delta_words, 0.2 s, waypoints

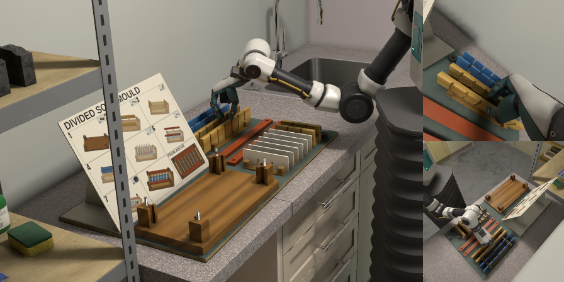R 3 727 1910, 0 100 -1, -86 0 50, 21, tips 15 29 124, 24 65 125, 6 65 125, -10 40 66, -21 39 60. Base. Camera 815, -2 39 92, 100 6 0

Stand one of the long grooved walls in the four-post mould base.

R right 1 down 7 near 1 tipaway 1 cw 1 close 1t500500500i500499500m500500500r500500499l501500499 B500500500
